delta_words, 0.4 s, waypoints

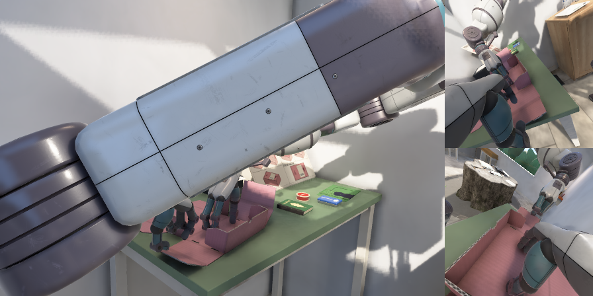R 15 445 985, 0 100 0, -58 0 -82, 80, tips 22 7 153, 30 109 154, 6 107 153. L -106 413 788, 1 100 2, -59 2 -80, 29, tips 25 -23 134, 25 -92 135, 9 -54 93. Base. Camera 1267, 1 21 98, 100 -3 0

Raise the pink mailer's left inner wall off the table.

R right 2 down 18 away 2 tipaway 2 tipright 1 open 2t499499500i500500500m500504501 L left 5 down 43 near 3 tipaway 2 tipright 2 open 1t498500500i500499500m500500500 B500500500
